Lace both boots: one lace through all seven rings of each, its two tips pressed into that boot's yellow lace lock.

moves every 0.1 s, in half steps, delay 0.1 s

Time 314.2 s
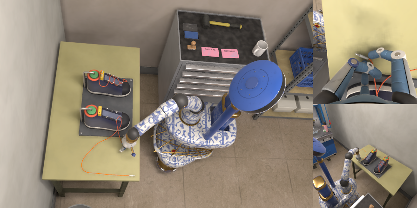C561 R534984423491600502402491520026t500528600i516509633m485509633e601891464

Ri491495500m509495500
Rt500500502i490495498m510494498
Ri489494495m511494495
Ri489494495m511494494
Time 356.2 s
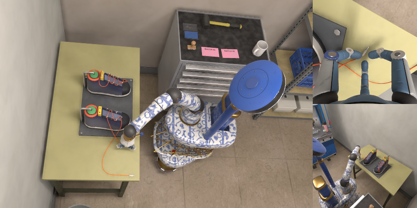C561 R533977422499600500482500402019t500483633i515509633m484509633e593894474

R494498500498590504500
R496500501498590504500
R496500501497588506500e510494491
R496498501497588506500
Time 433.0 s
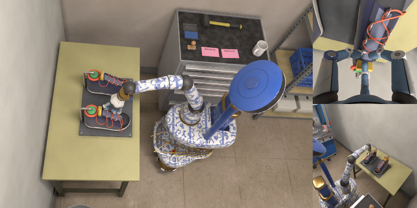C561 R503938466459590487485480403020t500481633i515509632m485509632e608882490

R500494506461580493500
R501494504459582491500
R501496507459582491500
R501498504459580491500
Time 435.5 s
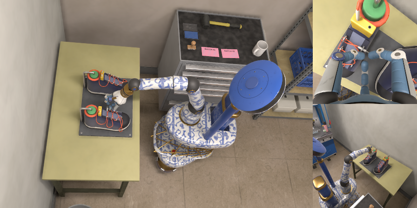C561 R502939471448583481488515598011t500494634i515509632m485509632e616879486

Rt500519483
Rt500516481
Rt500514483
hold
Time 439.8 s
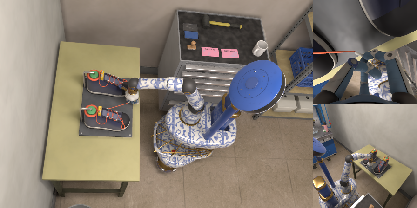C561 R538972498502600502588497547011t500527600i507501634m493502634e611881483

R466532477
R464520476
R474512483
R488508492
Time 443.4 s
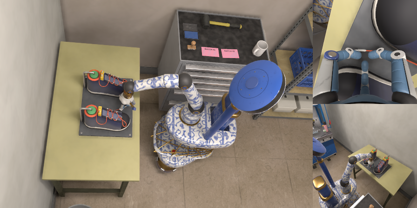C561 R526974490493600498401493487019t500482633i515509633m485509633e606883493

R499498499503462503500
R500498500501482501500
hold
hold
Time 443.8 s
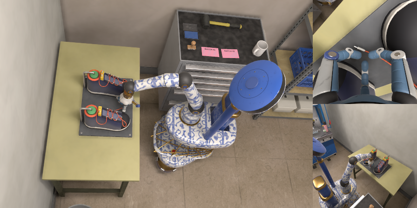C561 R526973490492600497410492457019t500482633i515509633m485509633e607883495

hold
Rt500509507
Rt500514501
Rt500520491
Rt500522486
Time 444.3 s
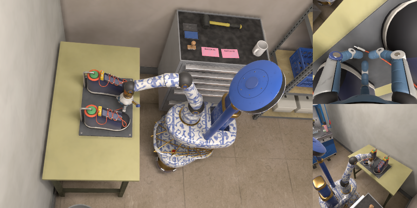C561 R526973490492600497410491457014t500490637i515509633m485509633e607883495

Rt500521485
Rt500518483
Rt500517481
Rt500513483
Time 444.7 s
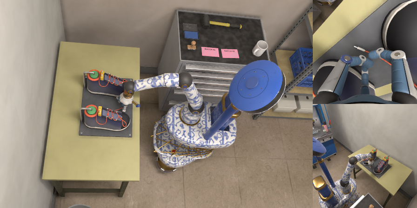C561 R526973490492600497410491457018t500516619i515509633m485509633e607883495

hold
Rt500503495
hold
hold
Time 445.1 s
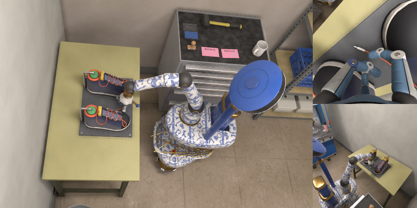C561 R526973490492600497410491457026t500528602i515509633m485509633e607883495

R501506501500498500500
R503512503t500500501
R504520504500498500500
R507526505500496500500
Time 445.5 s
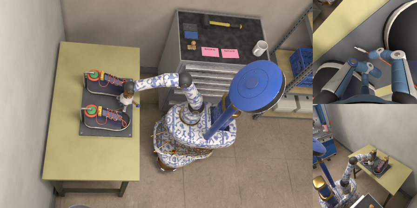C561 R526975490492600497410491456026t500528602i515509633m485509633e607883495

R506526503
R504522502t500500498
R501516501
R500510500
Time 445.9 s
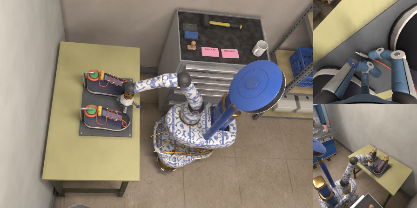C561 R527981491492600496411491455026t500528602i515509633m485509633e605883495

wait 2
Rt500500501
hold
Ri492496502m508495502
Rt500500501i491495500m509495500
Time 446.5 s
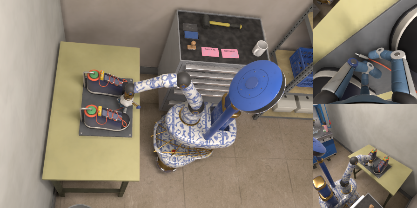C561 R527982491492600496411491455026t500528602i515509633m485509633e605884495

Ri491495499m509494499
Rt500500499i490494497m510494496
Rt500500498i489494495m511494495
Rm511495494
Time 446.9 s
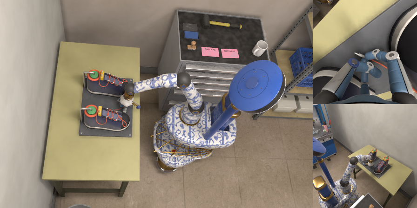C561 R527981491492600496411491455014t500528602i508503634m492503634e605884495

Ri490497495m511497494
Ri490499495
Rt500500501
Rt500500502
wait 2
R501492501
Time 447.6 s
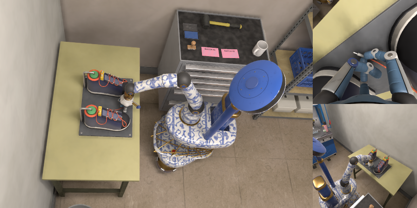C561 R527981491492600496411491455013t500528602i508501635m492501635e605884495

R501480501497500503500
R497456500493498510500
R493434501487496515500
R490420504479494525500
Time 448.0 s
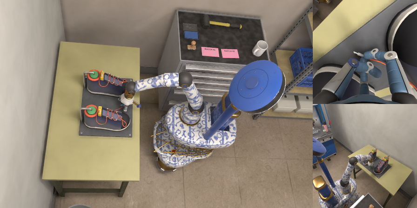C561 R527976491489599494412487455013t500528602i508501635m492501635e608882496

R487412504475494531500
R486408502473494536500
R484410501472494537500
R479414498472494537500
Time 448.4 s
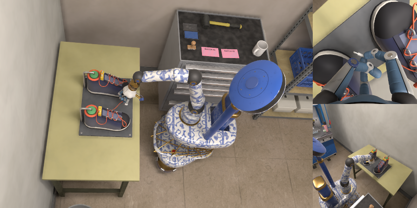C561 R524957491468592476420461455013t500528602i508501635m492501635e621877498

R475418490473494538500
R468422480473494538500
R462424473473494538500
R457426468473496538500
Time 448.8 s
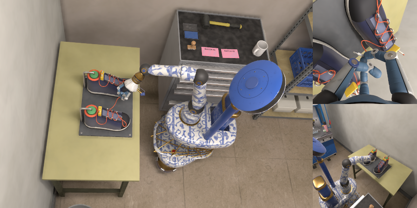C561 R518938488446573458437431463013t500528602i508501635m492501635e629875498

R457430468474496540500
R456438464474496540500
R452448463474496540500
R447468457474496540500
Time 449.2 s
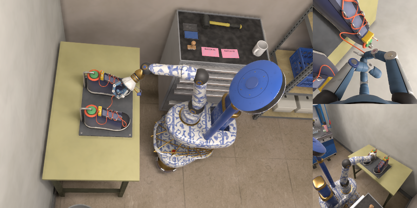C561 R508922480430545444462411476013t500528602i508501635m492501635e629875498

R441488454474498540500
R440506452476498539500
R445516455477500534500
R458526466483500526500
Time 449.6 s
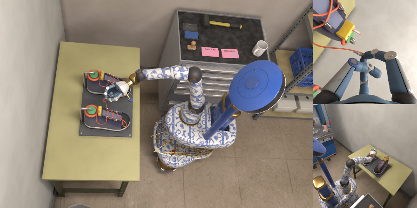C561 R495917471423513437490401492013t500528602i508501635m492501635e618878503

R471532475488500516500
R484528485494500508500
R493520490
R499510496
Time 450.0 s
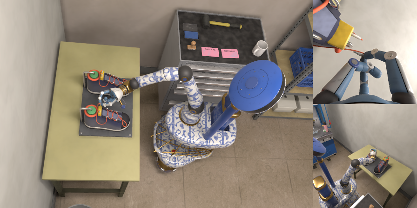C561 R488922466422497437504400501013t500528602i508501635m492501635e607884506

hold
hold
hold
R500504500497500500500
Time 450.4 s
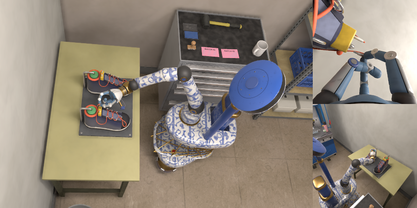C561 R488923465422496437504400501013t500528602i508501635m492501635e607884506

R500508497
R499512496496500498500
R500512497494500497500
R500512497
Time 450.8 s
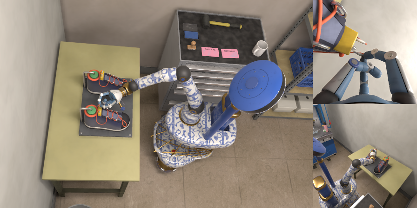C561 R488925465422495438503400504013t500528602i508501635m492501635e605885507

R501510499
R500508500
hold
R500504500
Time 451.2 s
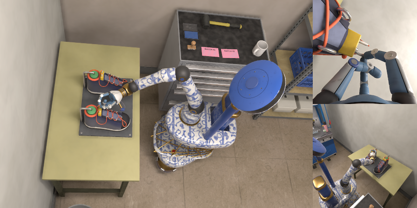C561 R488927464422495438503400505013t500528602i508501635m492501635e604885507

R500502500
hold
hold
R500502500
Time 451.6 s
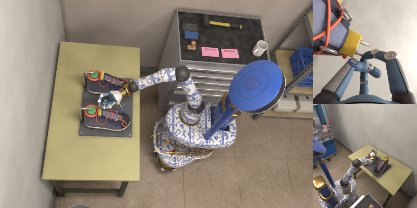C561 R488927464422495438502400505013t500528602i508501635m492501635e604886507

R500506500
R500510500
R500512500
R500516500
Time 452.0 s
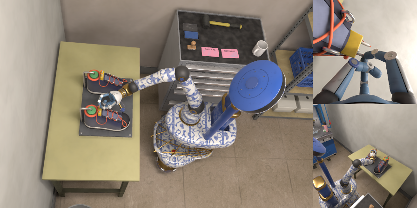C561 R488928464422495437503400505014t500528602i508502636m492503636e604886507

R500516500
R500516500
R499516499
R497518500500500500500
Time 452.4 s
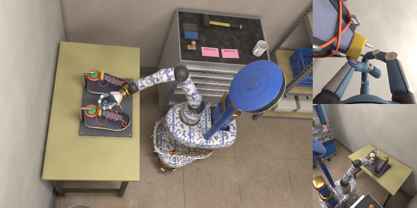C561 R488931464422495438503400505016t500528602i508506637m492506637e603887508

R497516500
R497514500
hold
hold
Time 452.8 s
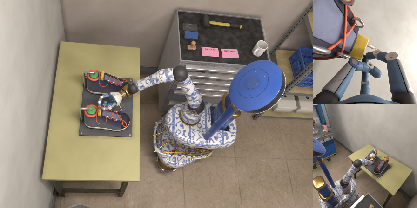C561 R488932464422494438503400505016t500528602i508507637m492506637e602887508

Rt500500498i508505499m492505499
hold
Ri516510508m484510508
Rt500500501i517509507m484509507
Ri517509506m483509506
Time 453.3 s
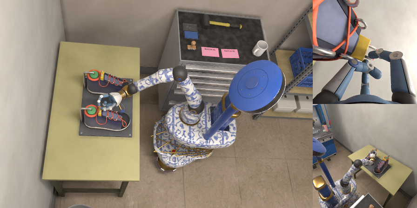C561 R488933464422495438503400505028t500528600i516511637m484511637e601888508

Rt500500502i519509504m482509504
Ri519509503m482509503
Ri519510501m481510501
Ri519510499m481510500
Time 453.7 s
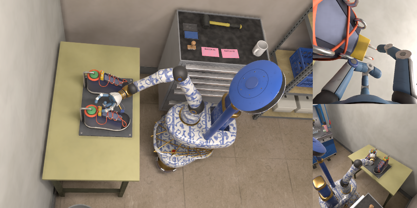C561 R488933464422495438503400505061t500529602i538523645m463522645e601888508

Ri515509499m484509499
Ri511506500m488507500
Ri508505500m491505500
Rt500489512i493496502m507496502
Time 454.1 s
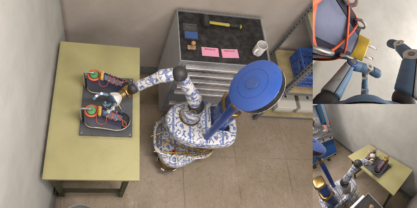C561 R488933464422495438503400505090t500529603i557533645m443533645e601888508

R506498503t500463527i486492501m514492501
R511492509t500456527i487492501m513493501
R519484515i489494500m511494500
R520474519i489494499m511494499
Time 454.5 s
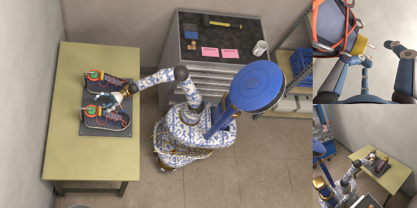C561 R490932465422495438503400505059t500502624i548528646m452528646e603887508

R526462522i489494497m511494497
R525456521i490494493m510494493
R518464514t500492500i489494488m511494488
R511474509t500492500i489494489m510494489
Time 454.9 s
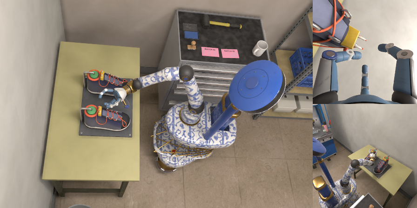C561 R495924470422495438503400505050t500483632i536521643m464521643e610882507

Rt500493500i490494493m510494493
R501496501i491494497m509494497
Rt500499500i491494499m509494499
Rt500502501i496497500m505497500
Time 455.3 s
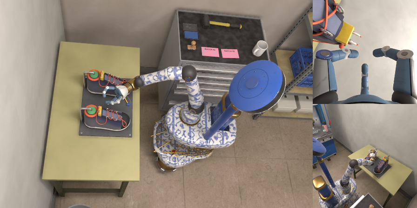C561 R496921471422495438503400505037t500475632i524514633m477514633e613881506

Rt500503500i496498500m504498500
Rt500506500i496498500m504498500
hold
Rt500504500m502499500
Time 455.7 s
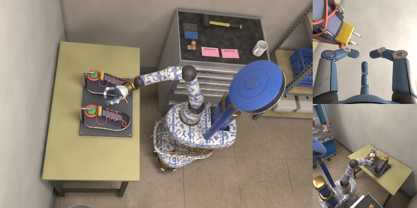C561 R496921471422495438503400505025t500478633i518510633m483510633e613881506

Rt500499500
R505496506t500496501i502501501m498501501
R515492513t500490504i509505504m491505504
R530484524t500486505i515509506m485509506
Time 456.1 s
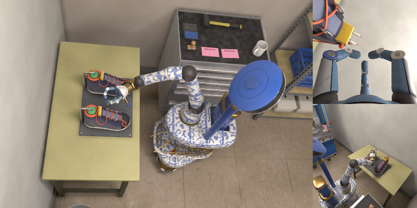C561 R496921471422495438503400505021t500479633i516509633m484509633e614881506

R544476536t500486505i515509505m485509505
R555470545i510506503m490506503
R560466548
R560466548
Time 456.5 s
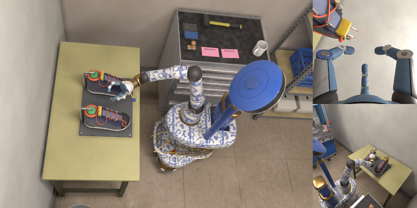C561 R506916479422495438503400505055t500464639i531518638m469518638e622877504

R556468546
R542476537
R527484524
R515492513
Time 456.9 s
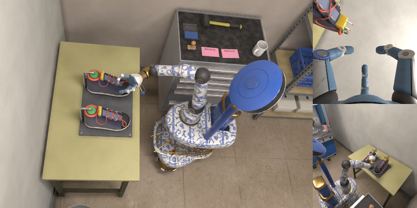C561 R517910488422495438503400505058t500463639i532519639m468519639e632874500

hold
R500498500
hold
hold
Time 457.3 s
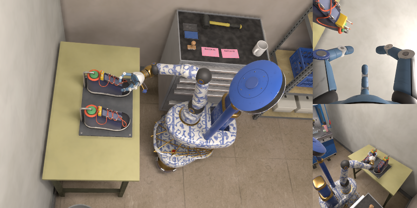C561 R519909490422495438503400505058t500463639i532519639m468519639e633874499

hold
hold
hold
hold
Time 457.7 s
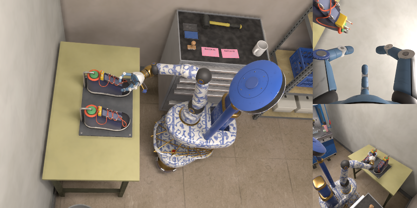C561 R519909490422495437503400505058t500463639i532519639m468519639e633874499

hold
hold
hold
hold
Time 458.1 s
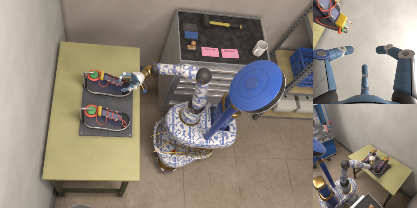C561 R519909490422495437503400505058t500463639i532519639m468519639e633874499

done
